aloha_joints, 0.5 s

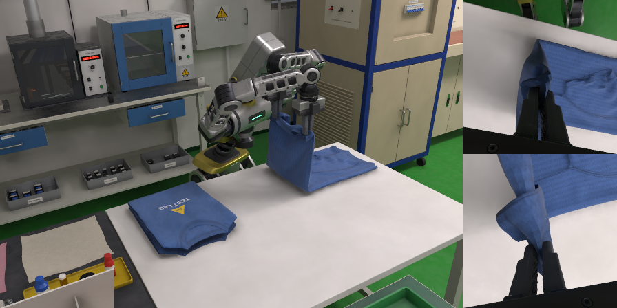R joints 138 24 -113 73 -49 102 65, 451 -138 254, 0 0 -100, 35 94 0, 8. L joints 137 2 -85 86 -43 98 70, 267 -73 254, 0 0 -100, 34 94 0, 6. Torso joints 235. Base. Camera 1206 -1376 854, -61 67 -43, 75 66 -3
[2.392, 0.030, -1.481, 1.494, -0.752, 1.705, 1.221, 0.05, 2.407, 0.412, -1.975, 1.282, -0.847, 1.777, 1.142, 0.07, 0.235, 0.000, 0.000, 0.000]

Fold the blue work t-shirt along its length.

[2.340, 0.240, -1.462, 1.606, -0.758, 1.710, 1.164, 0.04, 2.341, 0.149, -1.967, 0.982, -0.848, 1.886, 1.107, 0.06, 0.235, 0.000, 0.000, 0.000]
